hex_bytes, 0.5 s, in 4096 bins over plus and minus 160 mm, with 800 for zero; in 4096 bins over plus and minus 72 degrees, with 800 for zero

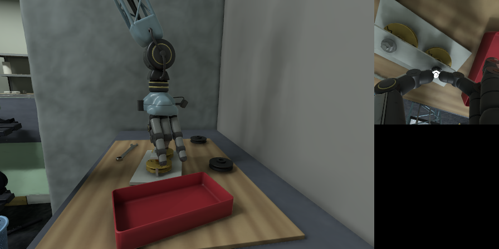R -85 194 549, 0 100 0, 50 0 -87, 8, tips 0 -18 158, 30 105 172, 0 14 161, -30 104 172. Camera 299, 1 21 98, 100 -2 0

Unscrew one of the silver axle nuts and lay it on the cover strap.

8167F17FC7FC80815AFFF8008008008008008008008008008007B781E
